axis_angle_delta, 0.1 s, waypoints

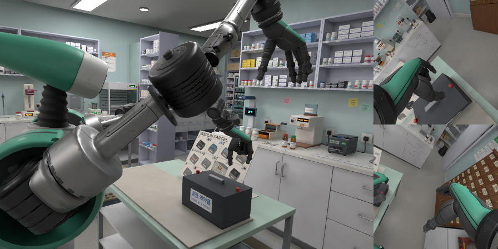R 568 -135 556, 0 0 -100, 100 0 0, 96, tips 15 -12 123, 21 106 124, 4 106 125, -13 107 122, -28 104 102. L 631 100 257, 0 0 -100, -100 -1 0, 39, tips 15 -9 125, 15 -84 126, 7 -43 74, -9 -40 66, -21 -39 59. Base. Camera 96 -665 523, 38 91 -15, 93 -38 4

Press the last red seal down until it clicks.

done
